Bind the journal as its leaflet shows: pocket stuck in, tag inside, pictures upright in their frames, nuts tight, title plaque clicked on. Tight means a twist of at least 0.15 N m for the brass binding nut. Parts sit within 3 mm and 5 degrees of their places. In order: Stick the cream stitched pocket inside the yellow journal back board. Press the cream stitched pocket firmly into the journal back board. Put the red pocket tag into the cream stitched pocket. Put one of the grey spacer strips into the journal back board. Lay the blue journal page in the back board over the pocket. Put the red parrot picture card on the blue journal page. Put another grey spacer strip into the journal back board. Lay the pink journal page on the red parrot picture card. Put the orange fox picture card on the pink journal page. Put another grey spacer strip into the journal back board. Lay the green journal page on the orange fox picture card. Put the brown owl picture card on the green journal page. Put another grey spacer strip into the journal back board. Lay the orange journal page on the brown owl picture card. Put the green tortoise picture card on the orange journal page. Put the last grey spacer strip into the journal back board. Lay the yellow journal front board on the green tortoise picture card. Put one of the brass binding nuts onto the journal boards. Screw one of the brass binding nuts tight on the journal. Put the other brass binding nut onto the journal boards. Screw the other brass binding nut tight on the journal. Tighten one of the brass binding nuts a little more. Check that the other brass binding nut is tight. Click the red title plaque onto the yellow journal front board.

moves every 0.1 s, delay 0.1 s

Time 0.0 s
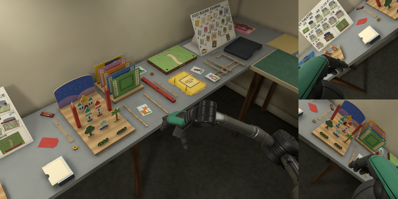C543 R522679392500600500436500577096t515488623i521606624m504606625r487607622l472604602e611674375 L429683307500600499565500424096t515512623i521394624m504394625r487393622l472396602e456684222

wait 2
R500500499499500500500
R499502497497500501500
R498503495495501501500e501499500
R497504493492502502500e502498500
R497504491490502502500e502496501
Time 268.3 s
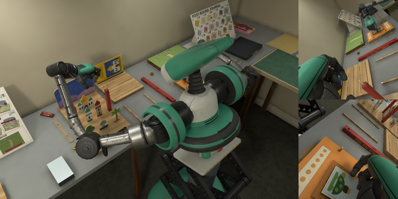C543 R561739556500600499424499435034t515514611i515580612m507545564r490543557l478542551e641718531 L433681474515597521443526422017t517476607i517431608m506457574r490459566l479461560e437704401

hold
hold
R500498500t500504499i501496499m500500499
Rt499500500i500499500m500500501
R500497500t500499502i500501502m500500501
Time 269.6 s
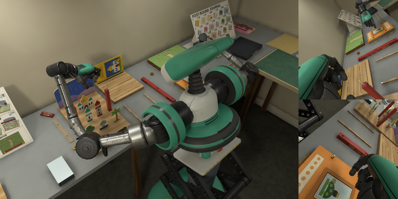C543 R561728556500600499424500435039t515509616i515584617m506544572r490541563l478540556e640712534 L433681474515597521443526422017t517476607i517431608m506457574r490459566l479461560e437704401

R500496500m500500501l500500502
hold
Rl501500501
Rl501499501
R500498500 L500500501t499505500i499495500
R499496501 L499501502499500501500t498511502i498489502
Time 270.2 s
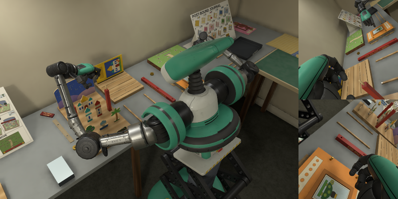C543 R561726556500600499424499435039t515509616i515584617m506543574r490540566l479539559e640711534 L433681474515597521443526422017t517476607i517431608m506457574r490459566l479461560e437704401

R497490503499501501500 L497505508498501501500t497514510i498485511e499494500
R493482505498503503500 L494511516497502502500t499514515i499485517e498493506
R489471508498505505500 L490518526496504504500t501511514
R485460511497507506500 L486524536495505505500t503506508i500496506
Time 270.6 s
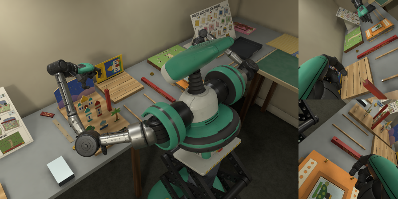C543 R559720558498600497422496437039t515509616i515584617m506543574r490540566l479539560e639709536 L431684478514597518441522422044t515493619i515411623m506457574r490459566l479461560e437702402

R482453513496508507500 L484528542494506506500t501502503
R481450513495508507500 L483530545494506506500t501500501
R481450513496508508500 L483530544494507506500
R482451513496509508500 L483529544494507507500t499500500
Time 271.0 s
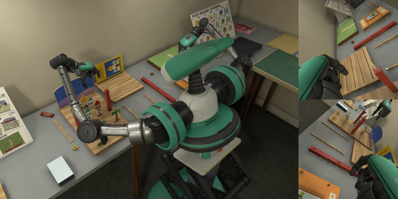C543 R551702563488599492417486446039t515509616i515584617m506543574r490540566l479539560e632705542 L424696495508599508433512426048t516496625i515410626m506457574r490459566l479461560e436701418

R484457511496508507500 L485526539495506507500
R487464509497506505500 L488522532496504506500
R491475506499504504500 L491515522497503504500
R495485503499503502500 L494508513
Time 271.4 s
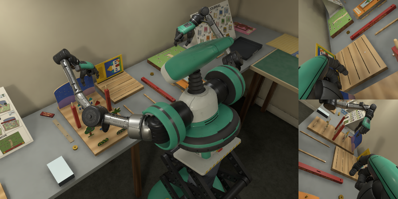C543 R545685567479597488414476456039t515509616i515584617m506543574r490540566l479539560e620703549 L418706509501600500427501432048t516496625i515410626m506457574r490459566l479461560e439697434

R498494501 L497503505
hold
R500500500501500501500 L500500500
hold
